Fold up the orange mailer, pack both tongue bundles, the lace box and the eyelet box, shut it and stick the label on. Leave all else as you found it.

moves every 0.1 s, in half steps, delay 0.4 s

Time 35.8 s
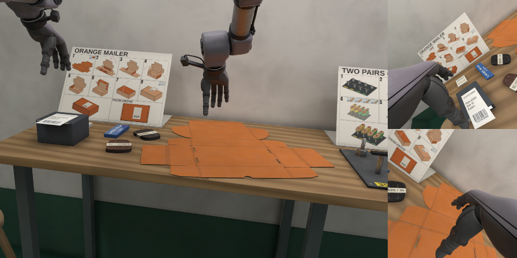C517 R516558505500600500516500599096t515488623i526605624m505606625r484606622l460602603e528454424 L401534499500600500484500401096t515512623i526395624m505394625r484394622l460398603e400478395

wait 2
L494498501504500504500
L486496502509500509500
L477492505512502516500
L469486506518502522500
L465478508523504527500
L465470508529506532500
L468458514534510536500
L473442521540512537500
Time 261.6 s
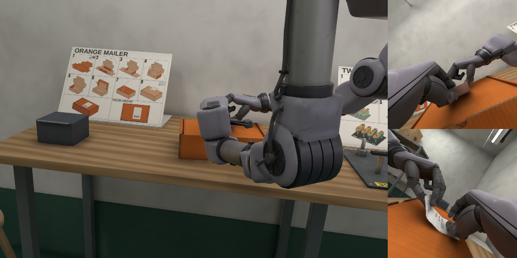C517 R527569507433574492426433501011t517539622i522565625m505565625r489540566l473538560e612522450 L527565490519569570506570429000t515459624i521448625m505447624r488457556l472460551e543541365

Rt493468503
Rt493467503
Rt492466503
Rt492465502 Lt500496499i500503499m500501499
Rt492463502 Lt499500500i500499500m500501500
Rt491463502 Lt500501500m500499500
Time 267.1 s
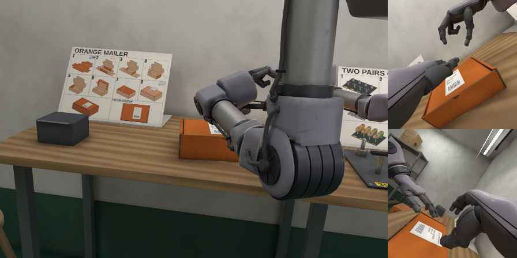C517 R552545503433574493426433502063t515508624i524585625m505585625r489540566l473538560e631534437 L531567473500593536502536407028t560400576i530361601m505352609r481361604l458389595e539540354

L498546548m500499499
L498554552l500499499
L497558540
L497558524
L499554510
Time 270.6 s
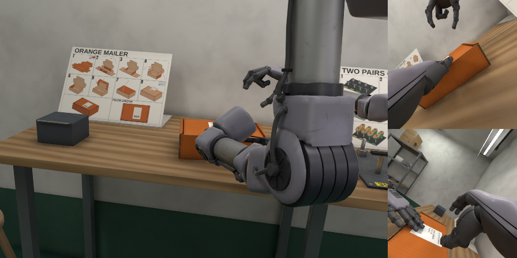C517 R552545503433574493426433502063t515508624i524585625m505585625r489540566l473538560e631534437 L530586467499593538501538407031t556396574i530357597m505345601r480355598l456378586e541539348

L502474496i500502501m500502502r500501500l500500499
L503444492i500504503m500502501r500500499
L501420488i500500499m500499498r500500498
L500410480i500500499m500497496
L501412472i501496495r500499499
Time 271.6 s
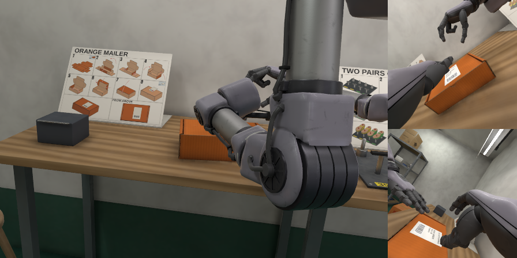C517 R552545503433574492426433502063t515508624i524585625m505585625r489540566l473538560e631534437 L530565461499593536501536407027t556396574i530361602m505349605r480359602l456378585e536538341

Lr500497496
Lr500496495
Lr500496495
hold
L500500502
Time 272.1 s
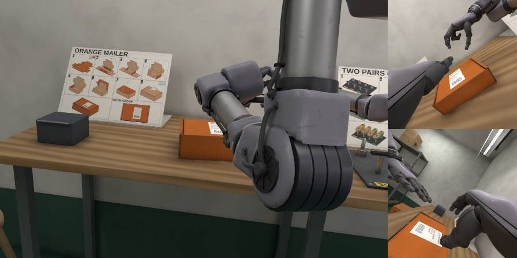C517 R552546503433574492426433502063t515508624i524585625m505585625r489540566l473538560e631534437 L530560459499593535501536407027t556396574i530360601m505349605r480358601l456378585e534537341

hold
Lr500497496
hold
hold
Lr500498497
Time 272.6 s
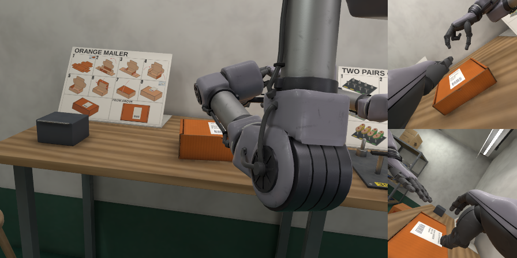C517 R552546503433574493426433502063t515508624i524585625m505585625r489540566l473538560e631534437 L530560460499593536501536407027t556396574i530360601m505349605r480357600l456378585e534537341

hold
Lr500497496
Lr500497496
hold
hold
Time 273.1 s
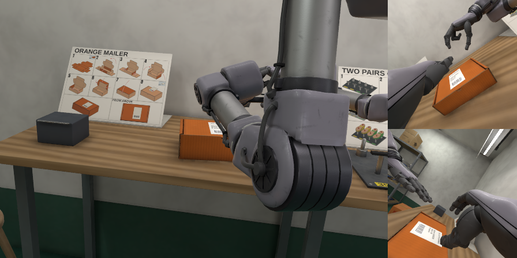C517 R552546503433574493426433502063t515508624i524585625m505585625r489540566l473538560e631534437 L530560460499593536501536407027t556396574i530360601m505349605r480357600l456378585e534537341

hold
hold
hold
hold
hold
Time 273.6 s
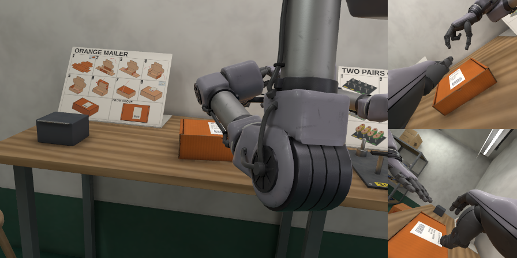C517 R552546503433574493426433502063t515508624i524585625m505585625r489540566l473538560e631534437 L530560460499593536501536407027t556396574i530360601m505349605r480357600l456378585e534537341

done
